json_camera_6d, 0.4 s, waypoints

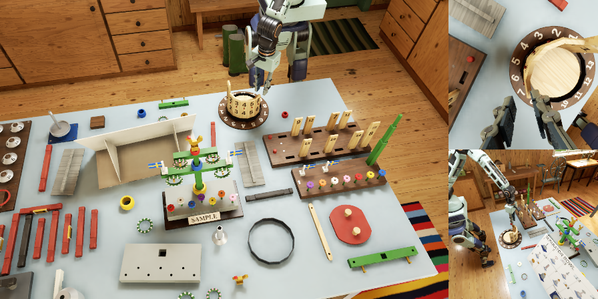R 154 -252 1343, -1 59 81, -81 -47 34, 26. Base. Camera 1108, 0 -58 -81
{"arm": {"position": [0.154, -0.252, 1.343], "rotation": [-0.580, 0.658, -0.481, -0.815, -0.472, 0.337], "gripper": 0.026}, "base": [0.000, 0.000, 0.000]}

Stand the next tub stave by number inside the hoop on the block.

{"arm": {"position": [0.217, -0.239, 1.331], "rotation": [-0.137, 0.805, -0.578, -0.991, -0.115, 0.074], "gripper": 0.026}, "base": [0.000, 0.000, 0.000]}
